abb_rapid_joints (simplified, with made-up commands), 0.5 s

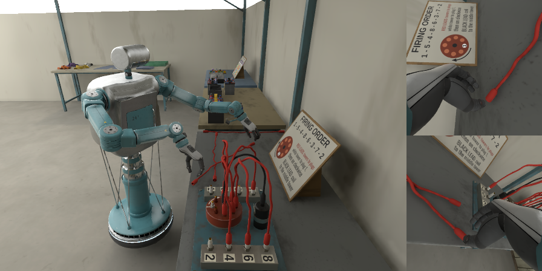R joints 81 26 -84 91 39 -75 63, 596 -100 59, 1 -9 -100, 100 9 0, 32, tips 15 23 124, 21 70 125, 4 70 125. L joints 55 39 -32 70 33 -60 -12, 665 429 51, 11 39 -91, -96 28 0, 31, tips 15 -24 125, 21 -70 126, 4 -70 126. Torso joints 267. Base. Camera 1206 -897 699, -52 75 -41, 83 56 -2
T_ROB_R: MoveAbsJ [81.1,25.7,-84.3,90.9,38.5,-74.6,63.5], v10, fine, tool0;
T_ROB_R: g_MoveTo 31.9;
T_ROB_R: Set_thumb [15.1,23.3,124.3];
T_ROB_R: Set_index [20.8,70.2,125.2];
T_ROB_R: Set_middle [3.9,70.3,125.2];
T_ROB_L: MoveAbsJ [55.3,39.2,-31.8,69.6,32.8,-60.1,-11.9], v10, fine, tool0;
T_ROB_L: g_MoveTo 31.0;
T_ROB_L: Set_thumb [14.9,-23.8,124.9];
T_ROB_L: Set_index [21.4,-69.9,125.5];
T_ROB_L: Set_middle [4.2,-69.8,125.8];
Set_torso [267.2];
Set_base [0.0,0.0,0.0];

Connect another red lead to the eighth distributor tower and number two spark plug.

T_ROB_R: MoveAbsJ [76.6,25.5,-86.4,88.2,35.0,-67.3,65.6], v100, fine, tool0;
T_ROB_R: g_MoveTo 31.8;
T_ROB_R: Set_thumb [15.3,22.9,124.3];
T_ROB_R: Set_index [20.8,70.8,125.2];
T_ROB_R: Set_middle [4.6,70.1,125.1];
T_ROB_L: MoveAbsJ [52.2,37.3,-32.4,66.0,30.7,-54.3,-11.4], v100, fine, tool0;
T_ROB_L: g_MoveTo 30.5;
T_ROB_L: Set_thumb [14.9,-24.0,124.9];
T_ROB_L: Set_index [21.8,-69.1,125.5];
T_ROB_L: Set_middle [4.2,-69.9,125.7];
Set_base [-0.1,-0.2,0.0];
